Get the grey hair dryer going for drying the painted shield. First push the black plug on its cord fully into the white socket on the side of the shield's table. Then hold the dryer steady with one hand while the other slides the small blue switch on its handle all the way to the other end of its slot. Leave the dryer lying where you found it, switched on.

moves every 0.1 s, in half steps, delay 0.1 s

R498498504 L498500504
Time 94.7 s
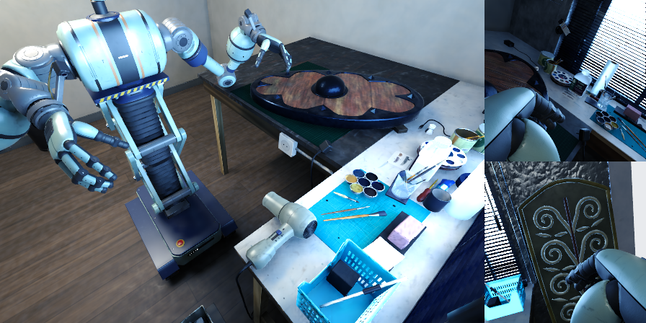C544 R434578335574568503517486402096t515488623i521606624m504606625r487607622e318585353 L525590473490559420401495509096t515512623i521394624m504394625r487393622e473630548

R497492502 L498492504
R498478501e514488496 L498478504e515474498
R498460501e515470498 L499460503e515456498
R499446503e515456498 L499448503e515442498
R498448504e515458498 L498448504e515444498
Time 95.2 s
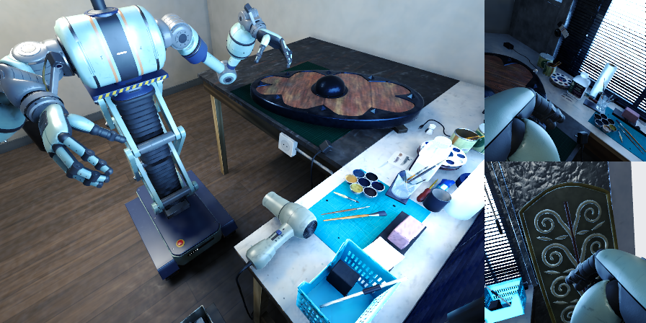C544 R434571335574568503517486402096t515488623i521606624m504606625r487607622e319578353 L525582472490559420401495509096t515512623i521394624m504394625r487393622e474623548

R498454504e515462498 L498454504e512448497
R498466504e512466500 L498466504e502456496
R499482503e511482498 L499484503e501472497
hold
hold
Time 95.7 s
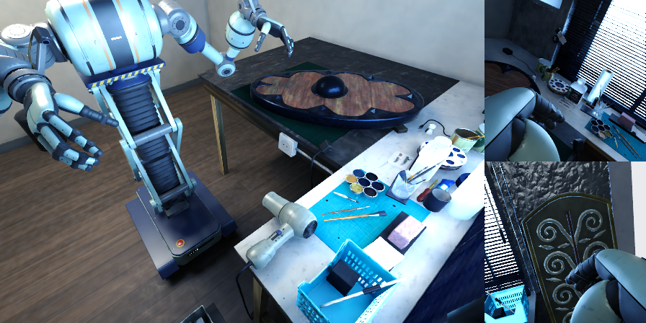C544 R434564335574568503517486402096t515488623i521606624m504606625r487607622e318570353 L525575473490559420401495509096t515512623i521394624m504394625r487393622e473615548

hold
hold
L498496504
Lr500502500
R498498504 Li501500500m501500500r500520501
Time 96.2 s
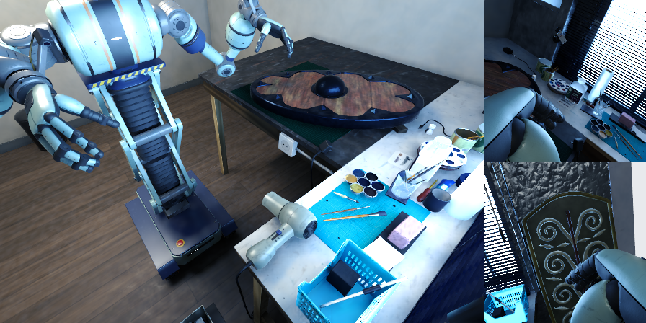C544 R434564335573568503517486402096t515488623i521606624m504606625r487607622e318571353 L525576473490559420401495509096t515512623i521394624m504394625r487393622e473616548

Li502500500r501551487
Li502500500m502500500r502562458
Lr502542447
Lr502515463
Lr501500484
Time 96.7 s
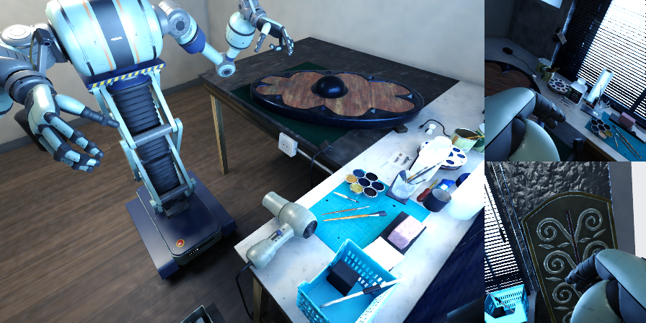C544 R434564335573568503517486402096t515488623i521606624m504606625r487607622e318571353 L525576473490559420401495509096t515512623i523394624m506394625r490460572e473616548

Lr500500494
L498500501t500498500i500505501m500502500
L503506494504504495500t500495501i500506501m500505500
L511514484510510489500m500505500
L519522473519516484500t500497501i501501500m501500500
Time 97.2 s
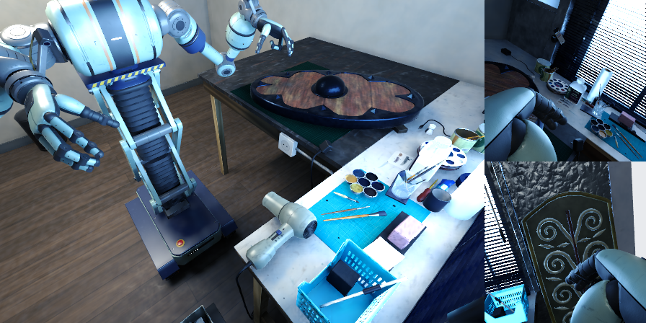C544 R434564335574568503517486402096t515488623i521606624m504606625r487607622e318571353 L526577471489562422401499512094t515508624i523400625m506398625r490460566e474615548

L523528463522520482500t500491502i500504501m500503501r500499499
L523532461523522480500t500498500i501500500m500502500r500499500
L523532461524522477500m500503500
L523530461524522477500r500500501
L523528461523522480500
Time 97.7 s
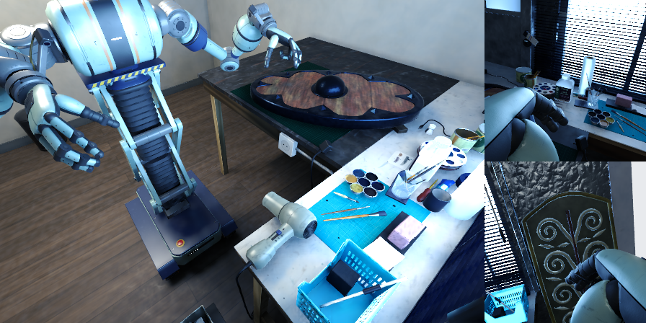C544 R434564335574568503517486402096t515488623i521606624m504606625r487607622e318571353 L532586460489578439406512532089t515505624i524401625m506401626r490459566e481608550

L523530461523520480500i499500500
L523530461522520478500
L522530462524522477500
L522530462524522477500
L522530462523522480500
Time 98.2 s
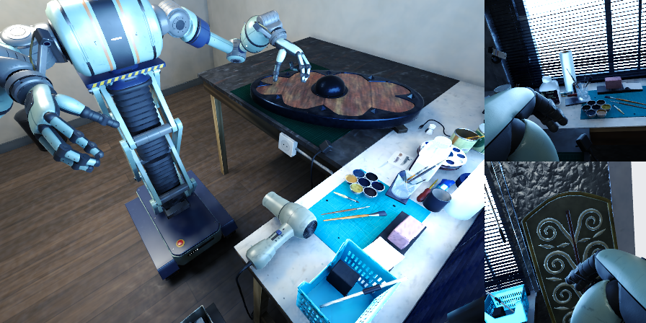C544 R434564335573568503517486402096t515488623i521606624m504606625r487607622e318571353 L539595450495591459418520553089t515505624i523401625m507401626r490459566e490598550

L522532462523520480500
L521532464522520478500
L520532467522522478500
L520532467523522480500
L522532466525520479500
